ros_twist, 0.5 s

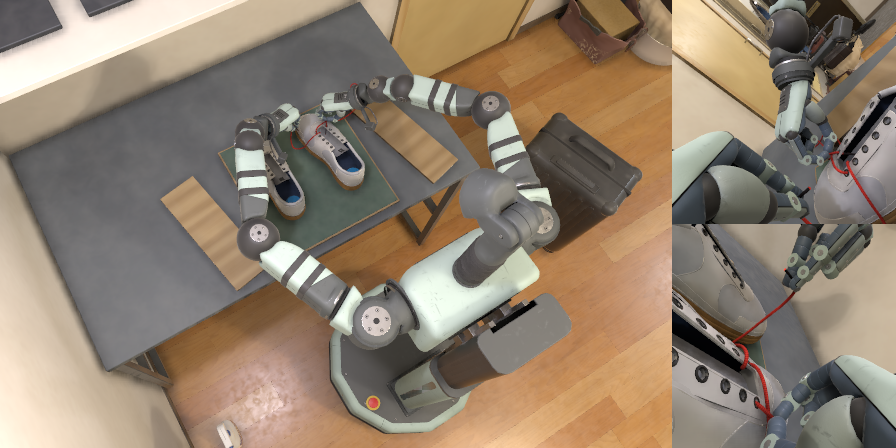R 648 -34 838, 9 22 -97, 60 77 23, 0, tips 15 34 91, 16 44 92, 6 38 53, -9 36 47. L 635 75 913, 8 -28 -96, -34 89 -29, 0, tips 11 -35 106, 14 -45 106, 5 -38 54, -8 -36 48. Base. Camera -35 455 2260, 26 -23 -94, -52 -85 6

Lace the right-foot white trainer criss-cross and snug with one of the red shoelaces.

right_twist: {linear: {x: 0.000, y: 0.000, z: 0.000}, angular: {x: 0.00, y: 0.00, z: 0.00}}
right_gripper: {position: 0.000}
right_thumb: {thumb_x: 0.000, thumb_y: 0.000, thumb_z: 0.000}
right_index: {index_x: 0.000, index_y: 0.000, index_z: 0.000}
right_middle: {middle_x: 0.000, middle_y: 0.000, middle_z: 0.000}
right_ring: {ring_x: 0.000, ring_y: 0.000, ring_z: 0.000}
left_twist: {linear: {x: 0.000, y: 0.000, z: 0.000}, angular: {x: 0.00, y: 0.00, z: 0.00}}
left_gripper: {position: 0.000}
left_thumb: {thumb_x: 0.000, thumb_y: 0.000, thumb_z: 0.000}
left_index: {index_x: 0.000, index_y: 0.000, index_z: 0.000}
left_middle: {middle_x: 0.000, middle_y: 0.000, middle_z: 0.000}
left_ring: {ring_x: 0.000, ring_y: 0.000, ring_z: 0.000}
cmd_vel: {linear: {x: 0.000, y: 0.000}, angular: {z: 0.000}}
